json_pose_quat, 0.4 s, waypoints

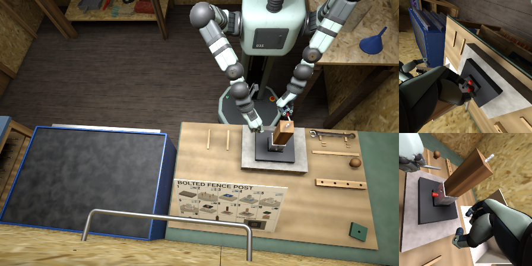R 543 -60 227, 0 0 -100, 77 64 0, 20, tips 14 17 90, 14 62 92, 5 36 62, -8 34 56. L 458 93 195, 49 39 -78, -27 92 29, 3, tips 13 -27 105, 13 -49 105, 6 -38 53, -8 -36 47. Base. Camera 957 -166 1136, -37 -12 -92, -10 99 -9
{"right": {"position": [0.543, -0.060, 0.227], "rotation": [0.001, 0.422, 0.906, -0.002], "gripper": 0.020, "thumb": [0.014, 0.017, 0.090], "index": [0.014, 0.062, 0.092], "middle": [0.005, 0.036, 0.062], "ring": [-0.008, 0.034, 0.056]}, "left": {"position": [0.458, 0.093, 0.195], "rotation": [0.277, -0.092, 0.939, 0.181], "gripper": 0.003, "thumb": [0.013, -0.027, 0.105], "index": [0.013, -0.049, 0.105], "middle": [0.006, -0.038, 0.053], "ring": [-0.008, -0.036, 0.047]}, "base": [0.000, 0.000, 0.000]}

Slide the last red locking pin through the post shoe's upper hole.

{"right": {"thumb": [0.014, 0.016, 0.090], "index": [0.014, 0.062, 0.091], "middle": [0.005, 0.037, 0.062], "ring": [-0.008, 0.034, 0.055]}, "left": {"position": [0.450, 0.059, 0.195], "rotation": [0.283, 0.037, 0.943, 0.172], "gripper": 0.000, "thumb": [0.014, -0.037, 0.102], "index": [0.015, -0.039, 0.102]}}
